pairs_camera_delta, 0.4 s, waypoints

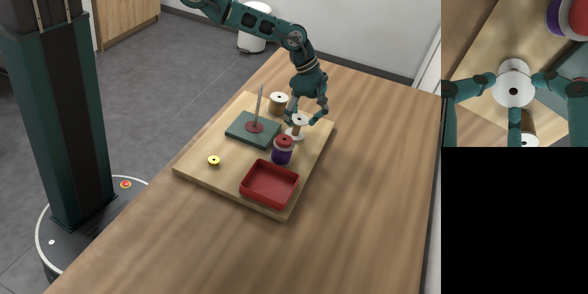R 224 -83 1091, -9 75 65, -94 -27 19, 51, tips 0 -36 152, 29 17 152, -28 16 152. Base. Camera 1520, 9 -75 -65

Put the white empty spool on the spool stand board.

position x=+0 y=+3 z=+2 rotation rx=+0.0 ry=+0.1 rz=-0.3 grip=-15 thumb thumb_x=+0 thumb_y=+6 thumb_z=-1 index index_x=-12 index_y=-6 index_z=-4 middle middle_x=+12 middle_y=-6 middle_z=-4 | base forward=+0 left=+0 turn_left=+0.0
